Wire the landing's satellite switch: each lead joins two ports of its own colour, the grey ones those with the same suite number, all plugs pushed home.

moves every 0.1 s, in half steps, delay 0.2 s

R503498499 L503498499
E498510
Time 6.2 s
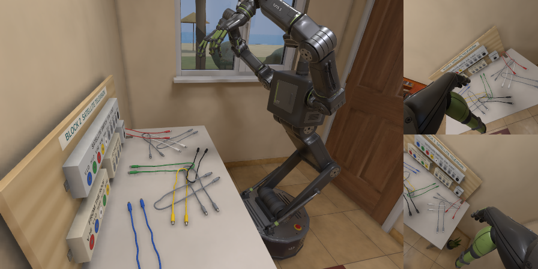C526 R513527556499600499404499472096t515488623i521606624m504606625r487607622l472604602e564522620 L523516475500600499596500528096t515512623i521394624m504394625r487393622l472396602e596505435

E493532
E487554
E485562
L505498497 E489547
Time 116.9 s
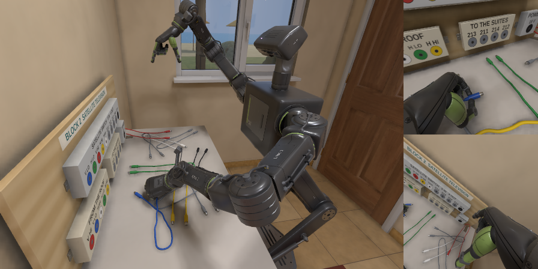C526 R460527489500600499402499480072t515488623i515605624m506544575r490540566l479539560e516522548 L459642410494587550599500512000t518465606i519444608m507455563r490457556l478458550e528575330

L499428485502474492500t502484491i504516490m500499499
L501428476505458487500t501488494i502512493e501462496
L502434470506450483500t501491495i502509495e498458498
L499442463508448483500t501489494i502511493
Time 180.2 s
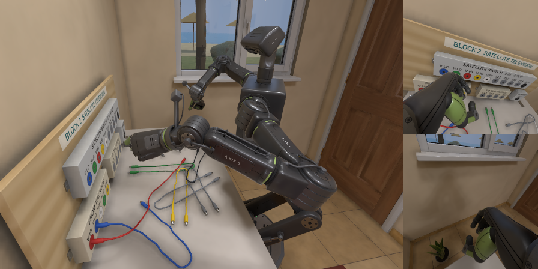C526 R484613567459586529557500582009t518530606i518565608m506543574r490540566l479539560e532542583 L457576385467557575592500540010t517471606i517435608m506456574r490460566l478461559e566576341

R500500500 B497510558
B497511564
B498512569
B498513574
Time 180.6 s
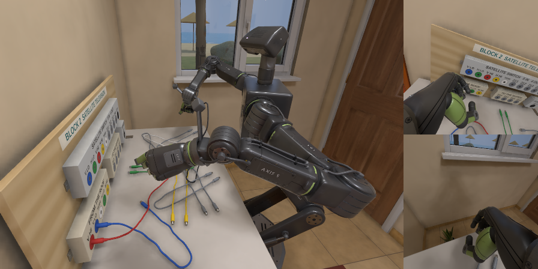C526 R466613542454586520540500592009t518530606i518565608m506543574r490540566l479539560e512542570 L475576358453557567582500557010t517471606i517435608m506456574r490460566l478461559e587576337

B497513577
B496514578
B497514577
B497513575
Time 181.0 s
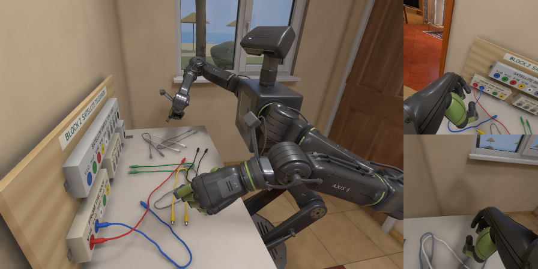C526 R452613513451586510520500598009t518530606i518565608m506543574r490540566l479539560e489542547 L499576335440557556568500573010t517471606i517435608m506456574r490460566l478461559e617576338

B497512572
B497512567
B498511561
B498509554
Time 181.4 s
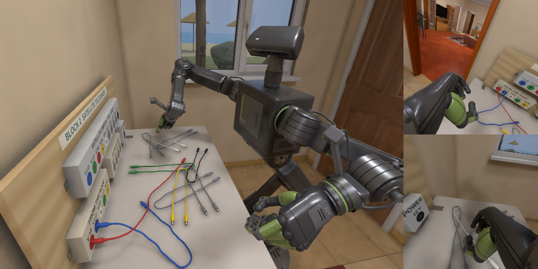C526 R445613480450586499498500600009t518530606i518565608m506543574r490540566l479539560e473542521 L530576317429557541551500586010t517471606i517435608m506456574r490460566l478461559e644576346

B498508545
B499506536
B499505526
B499503516
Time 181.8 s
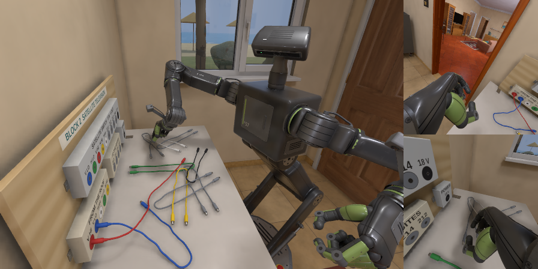C526 R444613458450586492484500599009t518530606i518565608m506543574r490540566l479539560e466542503 L552576309424557531538500593010t517471606i517435608m506456574r490460566l478461559e661576354

L499498503
hold
hold
hold
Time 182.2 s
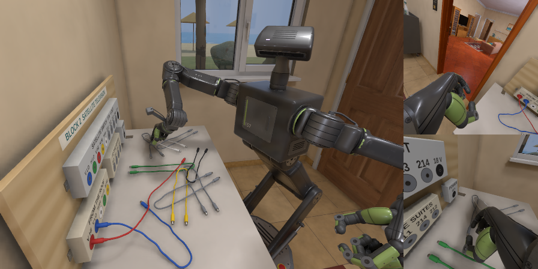C526 R444613453451586490481500598009t518530606i518565608m506543574r490540566l479539560e465542499 L557576308423557529535500594010t517471606i517435608m506456574r490460566l478461559e664576356

hold
R496500498
R483508482
R468516461500502500500
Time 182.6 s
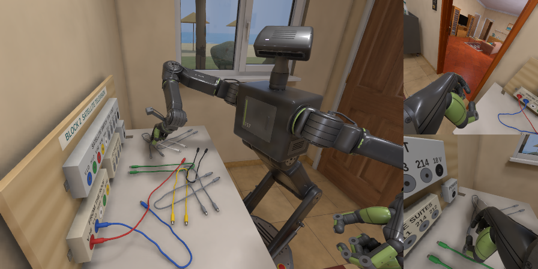C526 R444613453451586490481500598009t518530606i518565608m506543574r490540566l479539560e465542499 L557576308423557529535500594010t517471606i517435608m506456574r490460566l478461559e664576356

R454526441500504500500
R445536430500504500500
R449546437
R458554448498502501500
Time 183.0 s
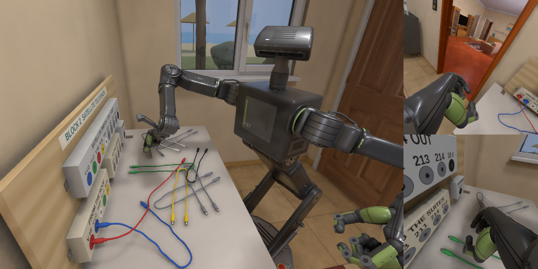C526 R433620439451587492484499599009t518530606i518565608m506543574r490540566l479539560e464547486 L557576308423557529535500594010t517471606i517435608m506456574r490460566l478461559e664576356

R471554466498502501500
R482548481498502501500
R491528493
R497508499
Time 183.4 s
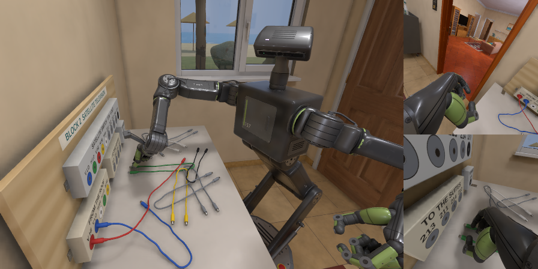C526 R428630432450587493485500599009t518530606i518565608m506543574r490540566l479539560e464556476 L557576308423557529535500594010t517471606i517435608m506456574r490460566l478461559e664576356

hold
hold
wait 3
R500496504
hold
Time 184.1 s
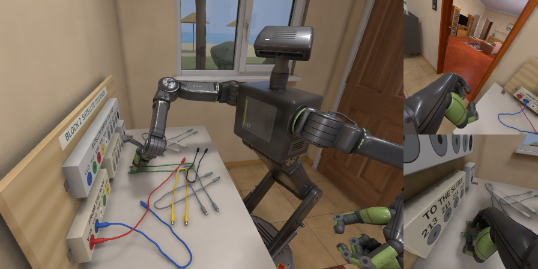C526 R427632432450586492485500599009t518530606i518565608m506543574r490540566l479539560e464556475 L557576308423557529535500594010t517471606i517435608m506456574r490460566l478461559e664576356

R501498502
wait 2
R501514506
R502528508
R502532508
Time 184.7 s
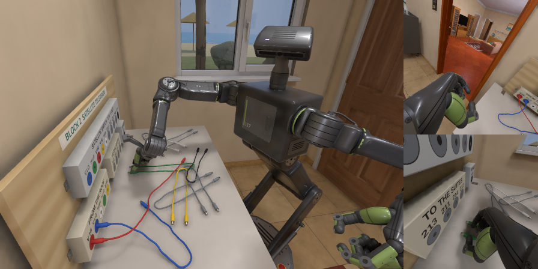C526 R428631432450586492485500599009t518530606i518565608m506543574r490540566l479539560e463557475 L557576308423557529535500594010t517471606i517435608m506456574r490460566l478461559e664576356

R503530505
R502526503
R502522503500498500500
R501520502
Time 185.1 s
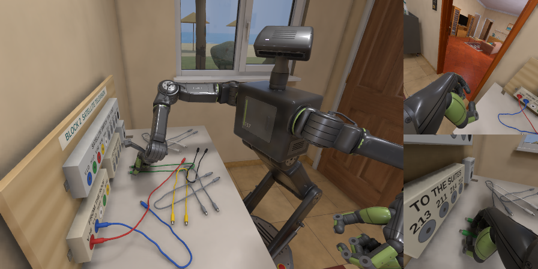C526 R428639433450586493485500599009t518530606i518565608m506543574r490540566l479539560e463561474 L557576308423557529535500594010t517471606i517435608m506456574r490460566l478461559e664576356

R499520503
R499512503
hold
Rt499499501
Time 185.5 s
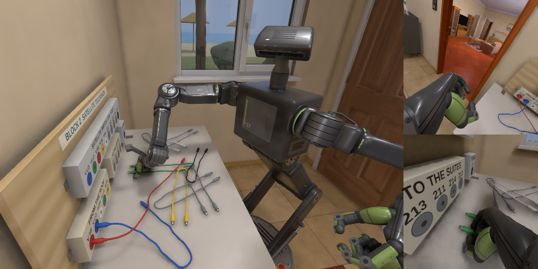C526 R428642433450586492485500599009t518530605i518565607m506543574r490540566l479539560e463563474 L557576308423557529535500594010t517471606i517435608m506456574r490460566l478461559e664576356

Ri499500501
Rt499504502i500496501
Rt499504501
Ri500495501 L497498502
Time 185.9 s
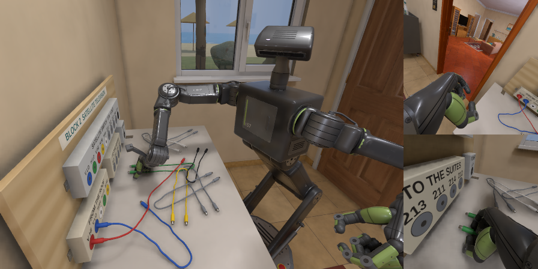C526 R428642433450586492484500599009t518530605i518564607m506543574r490540566l479539560e463563474 L557576308423557529535500594010t517471606i517435608m506456574r490460566l478461559e664576356

Rt499503500i500495500
Ri500495500
Rt499502500i500495500
Rt499501499i500497499
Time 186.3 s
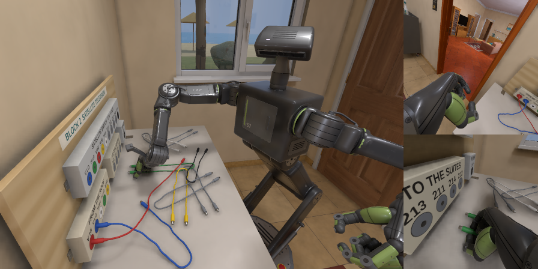C526 R428642433450586492485500599003t519533606i518560607m506543574r490540566l479539560e463563474 L557576308423557529535500594010t517471606i517435608m506456574r490460566l478461559e664576356

Rt500509496i502491496m500500497r500500498l500500498
Rt501516491i503485491r500500497
Rt501517491i503484491m500500497l501500497
Rt501517491m500500497r500500497l501501497
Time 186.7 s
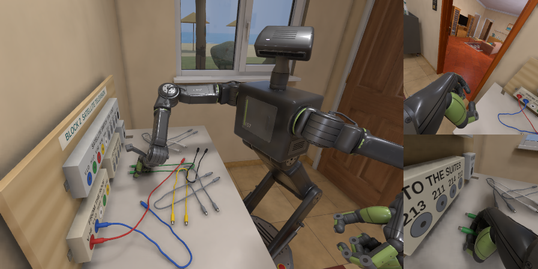C526 R428642433450586492485500599001t519534605i519557606m506543572r490540564l479539558e463563474 L557576308423557529535500594010t517471606i517435608m506456574r490460566l478461559e664576356

Rm500500497r500500497
Rm500500497l501500498
Rm500500497r500500497l500500498
hold
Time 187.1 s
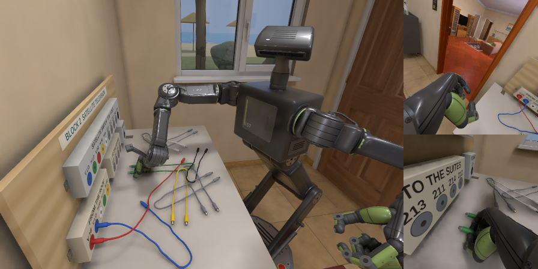C526 R428642433450586492485500599000t519535605i519557606m506543569r490540561l479540555e463563474 L557576308423557529535500594010t517471606i517435608m506456574r490460566l478461559e664576356

Rt500513494i502488494m500500498
Rt500504498i501496498m500500501r500500501
Rt500499500i500501500l501500501
Rt500497500i500502500
hold
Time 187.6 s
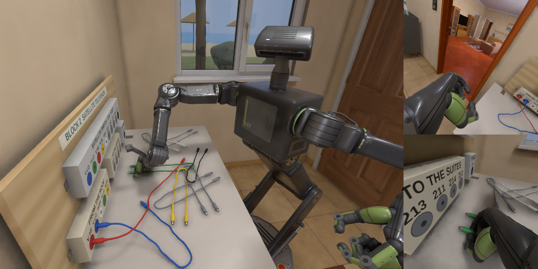C526 R428642433450586492485500599000t519535605i519557606m506543567r490540560l479540554e463563474 L557576308423557529535500594010t517471606i517435608m506456574r490460566l478461559e664576356

hold
hold
Ri500502502
hold
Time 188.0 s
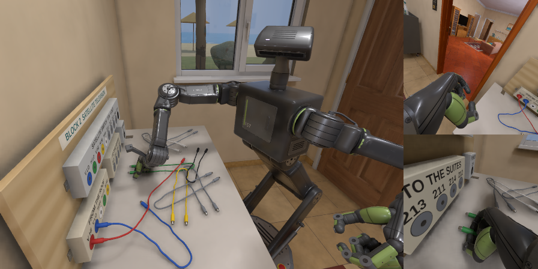C526 R428642433450586492485500599002t519533604i519558605m506543568r490540560l479540555e463563474 L557576308423557529535500594010t517471606i517435608m506456574r490460566l478461559e664576356

R501502502t500499502r500500501
R499498503t499499502
Ri499502502
hold
Rt498504502i499497502m500500506r499500505l500499505
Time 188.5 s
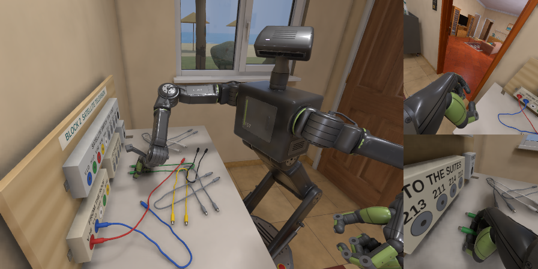C526 R428642433450586492484500599004t519532605i519559607m506543568r491540561l479540555e463563474 L557576308423557529535500594010t517471606i517435608m506456574r490460566l478461559e664576356

Rt499504501i500496501
Rt499501501
Rt500506496i501494496m500501501r500501500l500501500
Rt501514492i503487492m500500497r500500497l500500497
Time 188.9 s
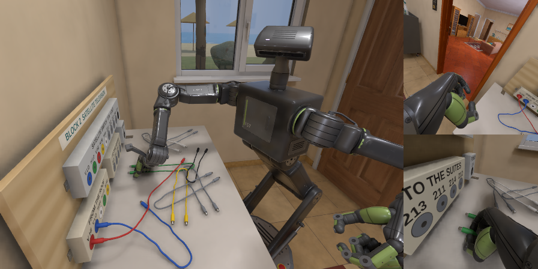C526 R428642433450586492485500599001t518534607i518558609m506543573r490540566l479539559e463562474 L557576308423557529535500594010t517471606i517435608m506456574r490460566l478461559e664576356

Rt502519488i504483488l501500497
Rt501518490i503484490m500500497r500500497l501500497
Rm500500497r500500497l501501497
Rm500500497
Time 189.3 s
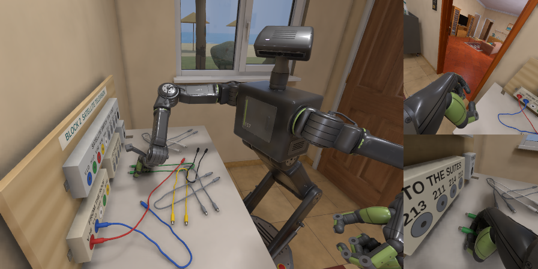C526 R428642433450586492485500599000t519535605i519557607m506543571r490540563l479539557e463563474 L557576308423557529535500594010t517471606i517435608m506456574r490460566l478461559e664576356

Rm500500497r500500497l500500498
Rm500500497r500501497l500500498
hold
R499500503m500500497r500501498l500501498
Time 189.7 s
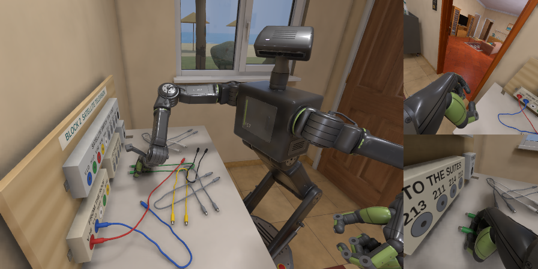C526 R428642433450586492485500599000t518536606i520557607m506543567r490540560l479540554e463563474 L557576308423557529535500594010t517471606i517435608m506456574r490460566l478461559e664576356

R501482502499500498500
R502456499
R503432489493500500500t502515491i502486491m500501498r500501498l500501499
R508418474485500497500t501510495i501490495l500501498e502450515
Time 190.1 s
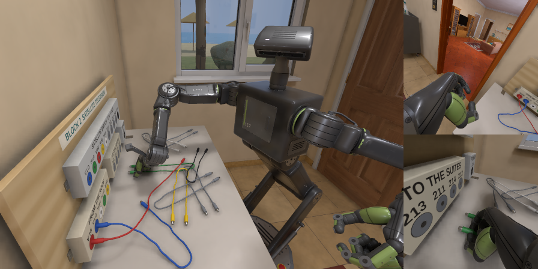C526 R428639433451587492485501599000t518536606i520557607m506543564r490541558l478541552e463560475 L556576308423557529535500594010t517471606i517435608m506456574r490460566l478461559e664576356

R512420458479500496500t501507496i501492496e505450509
R518430443475498496500m500501499r499501499
R524450426475498496500m500501500
R525472413475498496500t501508496
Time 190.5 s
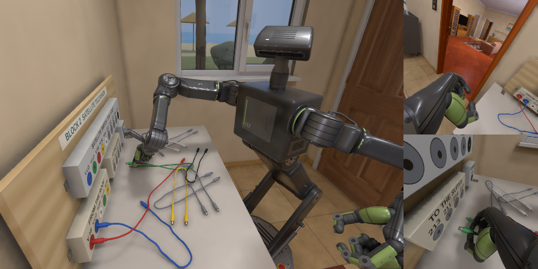C526 R431621423453586478484516597001t518535606i519557608m506545562r490542556l478542550e464550477 L557576308423557529535500594010t517471606i517435608m506456574r490460566l478461559e664576356

R527490408475498496500r500501500l500500501
R529498407475498496500
R529500404476498495500
R530502406476498495500
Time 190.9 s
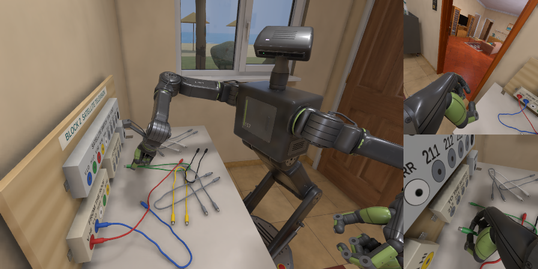C526 R437617405455582464484532593001t518535606i519557608m506545562r490543556l478542551e466551468 L557576308423557529535500594010t517471606i517435608m506456574r490460566l478461559e664576356

R522506411476498495500
R510512418479498496500
R490520439485500497500
R469528463490500499500
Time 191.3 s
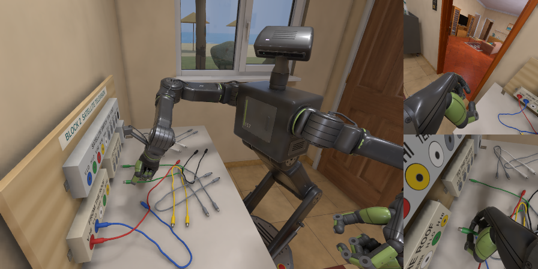C526 R442619381459575449484550585001t517535606i519557608m506545562r490543556l478542551e470556456 L557576308423557529535500594010t517471606i517435608m506456574r490460566l478461559e664576356

R458530480t501509496i501491496
R457528490
R473518497
R491504501
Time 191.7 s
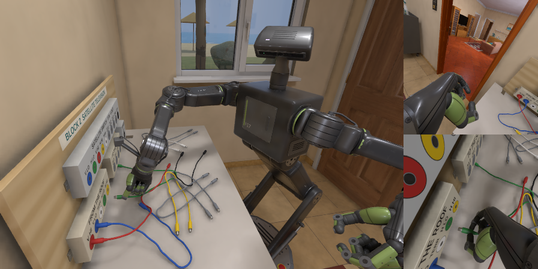C526 R435625375459574446485553583001t517535606i519557608m506545562r490543556l478542551e472562451 L556576308423557529535500594010t517471606i517435608m506456574r490460566l478461559e664576356

hold
hold
R499498503
E498500
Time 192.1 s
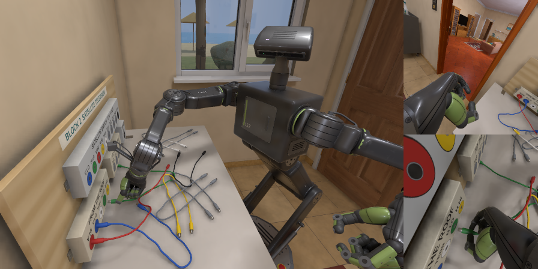C526 R433626375459573446484553583001t517535606i519557608m506545562r490543556l478542551e472563450 L556576308423557529535500594010t517471606i517435608m506456574r490460566l478461559e664576356

E482500
E453500
E419500
E392500
